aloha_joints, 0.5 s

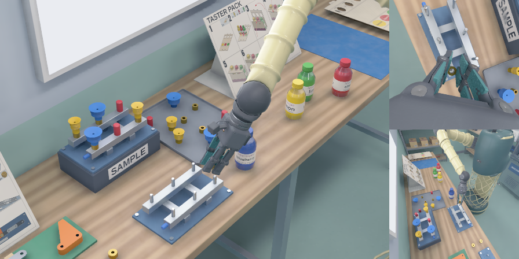R joints 114 6 59 103 81 45 67, 715 227 923, 37 26 -89, 58 -81 1, 19. Torso joints 624. Camera 267 1372 1996, 32 -72 -61, -92 -40 0
[1.983, 0.108, 1.033, 1.791, 1.413, 0.787, 1.169, 0.17, 0.624]

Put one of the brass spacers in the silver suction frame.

[1.971, 0.101, 1.025, 1.784, 1.399, 0.781, 1.178, 0.00, 0.624]
